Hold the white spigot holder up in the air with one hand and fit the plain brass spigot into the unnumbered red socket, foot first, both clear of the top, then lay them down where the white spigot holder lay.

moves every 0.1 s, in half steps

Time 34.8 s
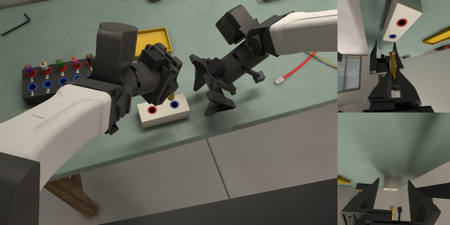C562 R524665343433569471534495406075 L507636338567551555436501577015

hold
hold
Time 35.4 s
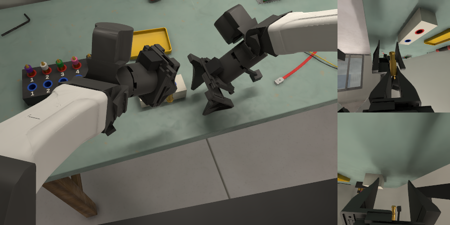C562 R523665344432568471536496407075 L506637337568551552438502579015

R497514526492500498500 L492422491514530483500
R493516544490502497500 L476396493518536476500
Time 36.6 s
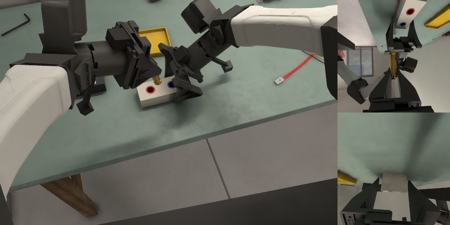C562 R506668354432568473534496406075 L499622339581538544451503587015

hold
hold
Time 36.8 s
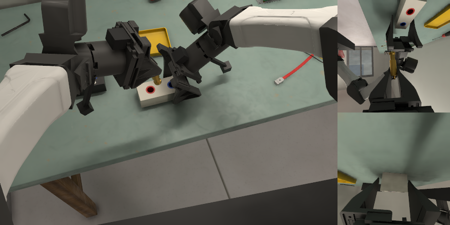C562 R505668354432568473534496406075 L499622339581538544451503587015

R497516510501502498460
R497516510501502498460
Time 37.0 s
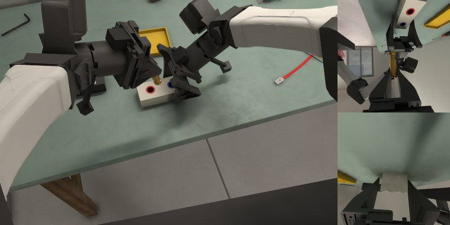C562 R505668354432568473534496406073 L499622339581538544451503587015

R497516510501502498460
R498516508501502498460
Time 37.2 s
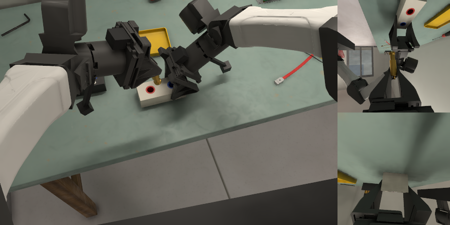C562 R505668354432568473534496406050 L499622339581538544451503587015

R498508508501502498490
R493466508503502502490
R491422504503500506490
R497392489
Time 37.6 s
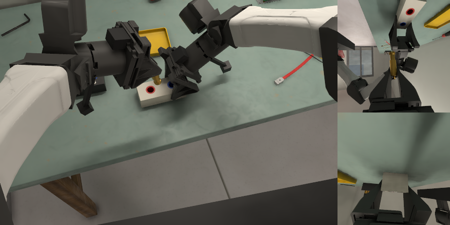C562 R505667354432568472534495406050 L499622339581538544451503587015

R501366470501500505500
R502346457505498507500
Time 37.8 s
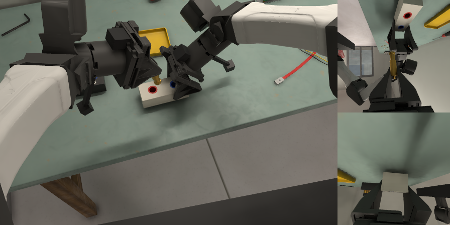C562 R507663352433569471533493406050 L499622339581538544451503587015

R498340448506496510500
R494358441 L501490505
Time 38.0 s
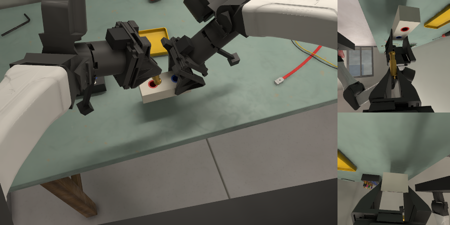C562 R507655350433569472534495406050 L499622339581538544451503587015

R495386444502496508500
R497418452
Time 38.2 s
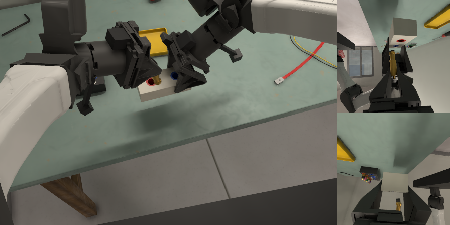C562 R507646345432568472536497407050 L499622339581538544451503587015

R499438465501498505500
hold
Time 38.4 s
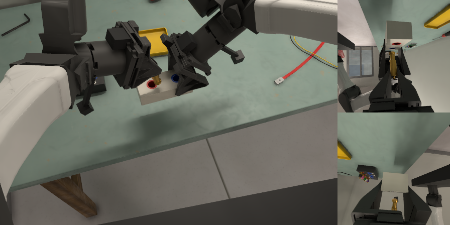C562 R507645342433568471536495407050 L499622339581538544451503587015

hold
hold
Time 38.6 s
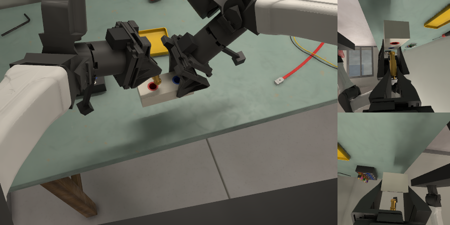C562 R508645342433568470536495407050 L499622339581538544451503587015

hold
R489454498
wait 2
L496496519508504498500
L494504527511504497500
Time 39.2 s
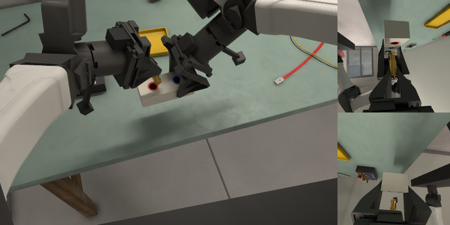C562 R508645342433568471536495407050 L499622339581538544451503587015

L494520522508504498500
R489452498 L495534513504504498500
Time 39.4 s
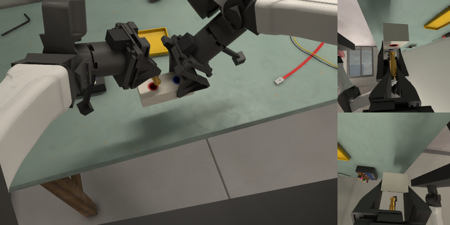C562 R508645342433568471536495407050 L498624340581538544451503587015

R487444499506498513500 L494538499500504500500
R481436501506498517500 L489538487495502501500
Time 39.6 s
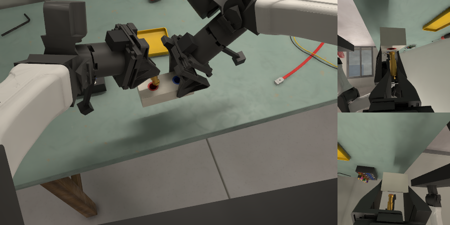C562 R508645342433568471536495407050 L498626340581538544451503587015

R479432500508496518500 L479528484493498508500
R477430500509496521500 L474514485492496514500
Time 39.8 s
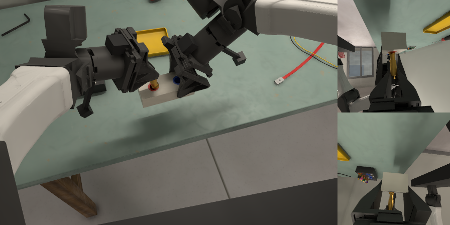C562 R508645342434569470536494407050 L497628340581539544451504587015

L478524485485496526500
R476432502509496521500 L486532485482496536500
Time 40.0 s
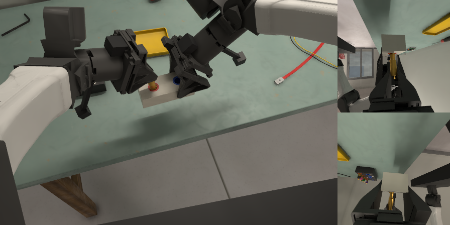C562 R508645341434569470536494407050 L496629339580541543451504587015

L497532494482496540500
L501532503487498539500
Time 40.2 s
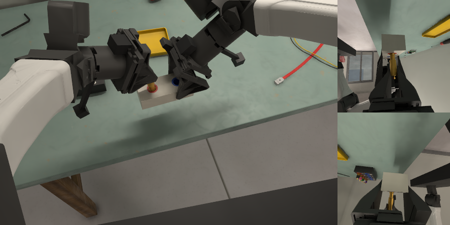C562 R508645341434569470536494407050 L497629338577548542451503587015

R481434505 L502540508493498528500
R481436505508498518500 L503544511499500518500
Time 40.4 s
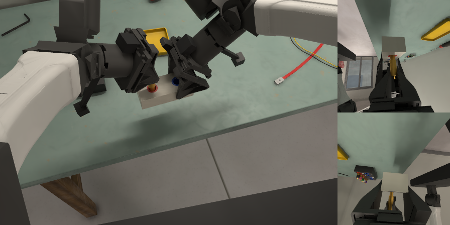C562 R508645341433568470536495407050 L498631339573555540451501587015

L501542510
L502540508502500508500
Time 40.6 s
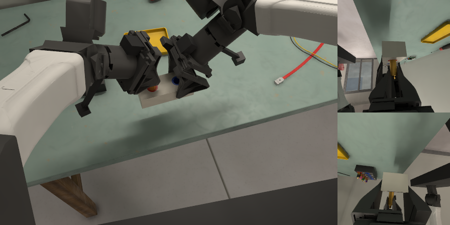C562 R508644341433569471536495407050 L498633339572556540451501587015

R479438504 L503544506
R477434503506496522500 L503546502499500506500
